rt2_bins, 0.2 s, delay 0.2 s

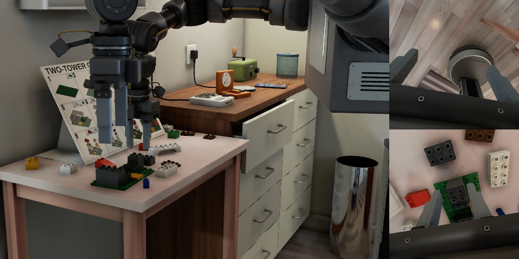R 563 -172 74, 0 0 -100, -93 38 0, 41. L 516 321 238, 0 0 -100, 0 -100 0, 110. Base. Camera 327 1155 441, 6 -97 -24, -100 -7 1

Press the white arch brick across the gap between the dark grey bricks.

0 117 94 127 128 128 100 145 128 128 128 128 128 128 0 128 128 128
